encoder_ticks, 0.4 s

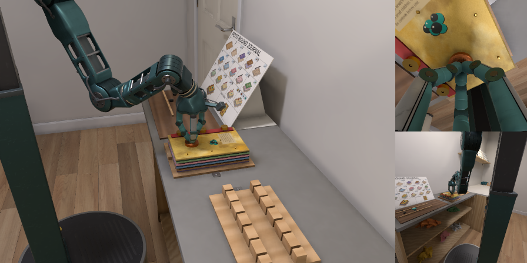R joints 57 21 104 37 -103 129, 360 -317 83, -1 0 -100, -99 -16 1, 0, tips 0 -6 153, 7 4 153, -8 4 153. Torso joints 665. Base. Camera -73 -1148 630, 42 76 -49, 88 -48 0
2698,2287,3228,2466,874,3517,0,0,-6,153,7,4,153,-8,4,153,665,0,0,2048

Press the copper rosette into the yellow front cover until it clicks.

2698,2281,3208,2463,893,3503,41,0,26,129,-30,-17,117,29,-17,117,665,0,0,2048
